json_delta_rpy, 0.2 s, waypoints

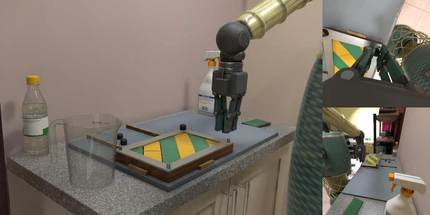R 430 25 95, 0 0 -100, -97 -26 0, 15. Camera -199 655 339, 81 -54 -23, -54 -84 3

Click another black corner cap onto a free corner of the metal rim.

{"arm": {"position": {"x": -7.9, "y": -4.9, "z": -7.3}, "rotation": {"roll": -0.2, "pitch": 0.3, "yaw": -0.1}, "grip": 0.06}}
